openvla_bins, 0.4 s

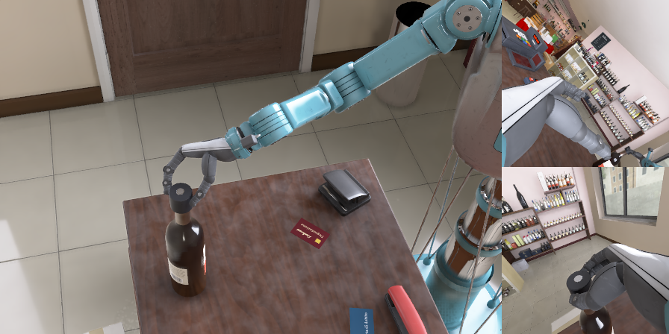R -138 52 1269, -42 91 -2, -87 -40 28, 40, tips 15 16 124, 21 71 126, 4 71 125. L 618 172 1056, -94 -31 14, 34 -76 55, 96, tips 15 12 123, 21 -106 124, 4 -106 125. Camera 2272, 3 -63 -78

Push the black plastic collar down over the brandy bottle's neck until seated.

128 133 134 128 128 128 66 128 128 128 128 128 128 128 128 128 128 128 128 128 128 128 255 128 128 128 128 128 128 128 128 128
